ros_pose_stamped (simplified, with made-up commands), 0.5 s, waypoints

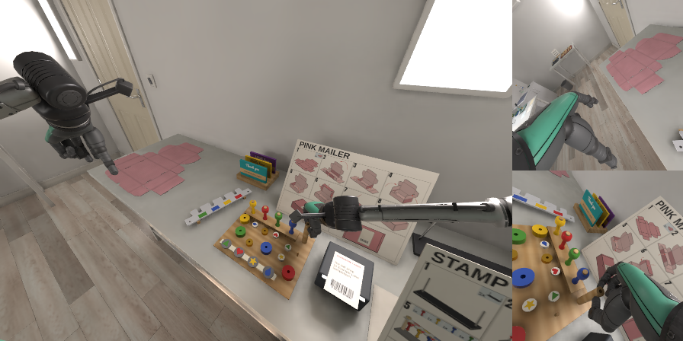R 493 -97 78, 0 1 -100, 98 20 0, 5, tips 18 32 106, 18 60 108, 7 44 67, -9 40 60, -21 39 55. L 427 452 327, 1 0 -100, -42 -91 -1, 96, tips 15 12 123, 24 -106 124, 6 -107 125, -10 -40 66, -21 -39 59. Base. Head 9 31. Camera 123 14 564, 80 13 -59, 15 -99 -1
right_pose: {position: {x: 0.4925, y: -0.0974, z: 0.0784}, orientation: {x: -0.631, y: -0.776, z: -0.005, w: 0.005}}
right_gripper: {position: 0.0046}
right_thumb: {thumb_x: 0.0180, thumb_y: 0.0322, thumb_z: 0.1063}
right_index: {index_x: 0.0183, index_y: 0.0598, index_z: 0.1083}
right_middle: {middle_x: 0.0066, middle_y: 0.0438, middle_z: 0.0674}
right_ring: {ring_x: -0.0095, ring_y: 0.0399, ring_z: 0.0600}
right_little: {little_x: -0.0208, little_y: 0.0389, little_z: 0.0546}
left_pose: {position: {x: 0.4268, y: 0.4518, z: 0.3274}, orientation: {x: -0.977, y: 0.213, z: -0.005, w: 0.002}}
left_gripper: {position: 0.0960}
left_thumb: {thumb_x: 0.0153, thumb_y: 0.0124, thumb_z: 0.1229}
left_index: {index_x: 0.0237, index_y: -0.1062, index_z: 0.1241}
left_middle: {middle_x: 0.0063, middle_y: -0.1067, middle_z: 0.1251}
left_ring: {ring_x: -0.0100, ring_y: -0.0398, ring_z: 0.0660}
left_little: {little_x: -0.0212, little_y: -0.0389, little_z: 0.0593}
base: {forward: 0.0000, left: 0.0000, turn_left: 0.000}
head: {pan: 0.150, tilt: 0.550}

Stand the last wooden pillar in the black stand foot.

right_pose: {position: {x: 0.4945, y: -0.1172, z: 0.2017}, orientation: {x: -0.631, y: -0.776, z: 0.001, w: 0.004}}
right_gripper: {position: 0.0000}
right_thumb: {thumb_x: 0.0183, thumb_y: 0.0353, thumb_z: 0.1044}
right_index: {index_x: 0.0192, index_y: 0.0541, index_z: 0.1059}
right_middle: {middle_x: 0.0066, middle_y: 0.0443, middle_z: 0.0634}
right_ring: {ring_x: -0.0100, ring_y: 0.0429, ring_z: 0.0558}
right_little: {little_x: -0.0214, little_y: 0.0412, little_z: 0.0510}
left_pose: {position: {x: 0.4269, y: 0.4517, z: 0.3274}, orientation: {x: -0.977, y: 0.213, z: -0.005, w: 0.002}}
left_thumb: {thumb_x: 0.0162, thumb_y: 0.0123, thumb_z: 0.1228}
left_index: {index_x: 0.0238, index_y: -0.1062, index_z: 0.1242}
left_middle: {middle_x: 0.0055, middle_y: -0.1063, middle_z: 0.1250}
left_ring: {ring_x: -0.0100, ring_y: -0.0399, ring_z: 0.0661}
left_little: {little_x: -0.0210, little_y: -0.0389, little_z: 0.0593}
head: {pan: 0.148, tilt: 0.550}
